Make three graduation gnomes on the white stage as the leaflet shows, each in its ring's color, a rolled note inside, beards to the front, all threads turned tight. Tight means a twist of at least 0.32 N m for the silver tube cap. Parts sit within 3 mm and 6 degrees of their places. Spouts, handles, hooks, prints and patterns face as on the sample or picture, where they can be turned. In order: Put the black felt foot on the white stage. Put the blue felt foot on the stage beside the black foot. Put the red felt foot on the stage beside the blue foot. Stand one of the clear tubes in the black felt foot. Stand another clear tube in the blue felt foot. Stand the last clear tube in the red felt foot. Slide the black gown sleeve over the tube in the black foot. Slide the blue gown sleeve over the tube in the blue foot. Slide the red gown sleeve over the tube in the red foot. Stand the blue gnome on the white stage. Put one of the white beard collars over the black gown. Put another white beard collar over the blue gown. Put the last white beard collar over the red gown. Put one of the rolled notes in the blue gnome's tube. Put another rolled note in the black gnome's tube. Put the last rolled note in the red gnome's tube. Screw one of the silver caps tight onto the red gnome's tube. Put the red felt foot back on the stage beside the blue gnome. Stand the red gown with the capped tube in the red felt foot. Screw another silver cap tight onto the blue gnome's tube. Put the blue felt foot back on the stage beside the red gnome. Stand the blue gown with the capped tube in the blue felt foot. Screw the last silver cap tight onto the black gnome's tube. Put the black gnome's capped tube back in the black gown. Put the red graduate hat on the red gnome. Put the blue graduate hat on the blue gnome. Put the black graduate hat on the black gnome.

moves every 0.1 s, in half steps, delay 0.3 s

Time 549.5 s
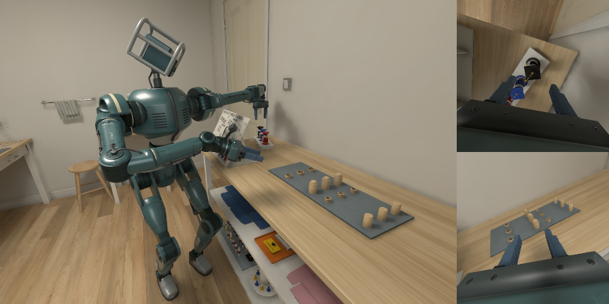C520 R529578434594534505505500400048e414563392 L560582636500600500590500544070e536529565

done
